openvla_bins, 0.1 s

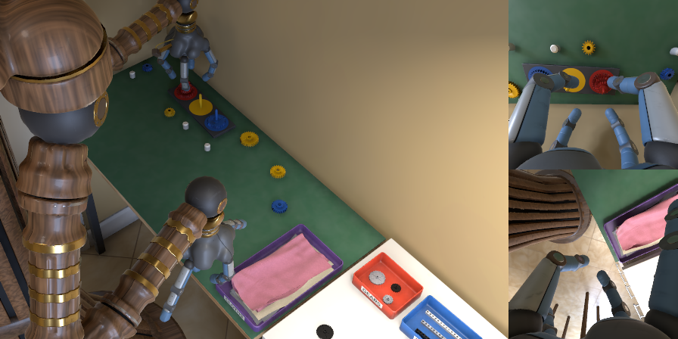R -110 231 1552, -6 63 78, 83 46 -31, 28, tips 0 -24 179, 146 0 157, 0 24 179, -146 0 158. L -203 -293 2127, -2 66 75, -100 -7 3, 80, tips 0 50 179, 49 0 179, 0 -50 178, -50 0 179. Base. Camera 2297, 3 -66 -75

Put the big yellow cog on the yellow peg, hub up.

128 128 128 128 128 128 37 128 128 128 128 128 128 128 128 128 128 128 128 137 135 121 128 128 128 104 128 128 128 128 128 128 128 128 128 128 128 128 128 128 128
